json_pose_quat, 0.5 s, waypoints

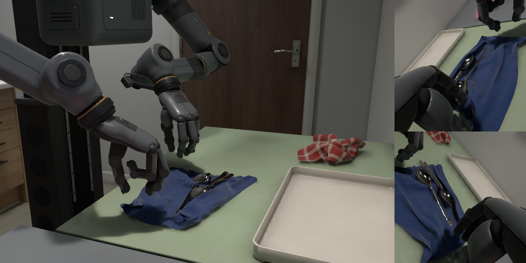R 313 -297 66, -1 0 -100, 89 46 -1, 27, tips 17 25 123, 25 68 124, 6 68 124, -13 41 67. L 288 -71 65, -1 0 -100, -88 47 1, 27, tips 17 -25 124, 25 -68 125, 6 -69 124, -13 -41 67. Base. Camera 641 -837 333, -36 90 -26, 93 37 0
{"right": {"position": [0.313, -0.297, 0.066], "rotation": [0.004, -0.520, -0.854, 0.002], "gripper": 0.027, "thumb": [0.017, 0.025, 0.123], "index": [0.025, 0.068, 0.124], "middle": [0.006, 0.068, 0.124], "ring": [-0.013, 0.041, 0.067]}, "left": {"position": [0.288, -0.071, 0.065], "rotation": [0.007, 0.516, -0.857, -0.003], "gripper": 0.027, "thumb": [0.017, -0.025, 0.124], "index": [0.025, -0.068, 0.125], "middle": [0.006, -0.069, 0.124], "ring": [-0.013, -0.041, 0.067]}, "base": [0.000, 0.000, 0.000]}

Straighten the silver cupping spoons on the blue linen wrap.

{"right": {"position": [0.407, -0.324, 0.077], "rotation": [-0.003, -0.506, -0.862, 0.000], "gripper": 0.026, "middle": [0.006, 0.069, 0.124]}, "left": {"position": [0.418, -0.118, 0.077], "rotation": [0.002, 0.620, -0.784, 0.002], "gripper": 0.028, "thumb": [0.017, -0.024, 0.124], "index": [0.026, -0.069, 0.125], "middle": [0.006, -0.068, 0.124]}}
